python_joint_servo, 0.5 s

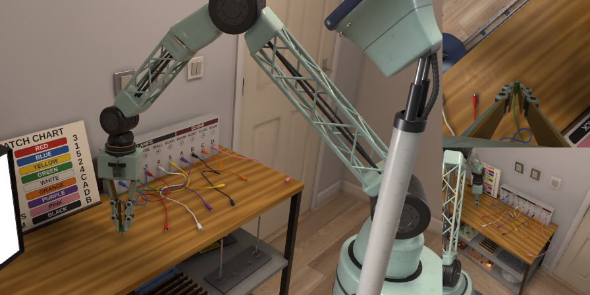R joints -29 40 100 11 41 -109, 692 420 54, -8 9 -99, 76 65 0, 12. Torso joints 30. Camera -284 1011 849, 62 -66 -43, -71 -70 4
arm.servo_j([-0.513, 0.705, 1.747, 0.183, 0.717, -1.904])
arm.gripper.move(0.012)
torso.move(0.030)

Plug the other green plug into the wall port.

arm.servo_j([-0.369, 0.586, 1.842, 0.172, 0.666, -1.240])
arm.gripper.move(0.000)
